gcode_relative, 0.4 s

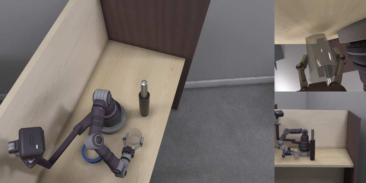R 173 -1 59, -37 85 -38, -92 -40 0, 64. Camera 417 -203 1127, -33 33 -89, 75 66 -3

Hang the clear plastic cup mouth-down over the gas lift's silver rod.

G91 G1 X0.2 Y-0.1 Z34.7 A0.0 B0.0 C0.0 S63.0
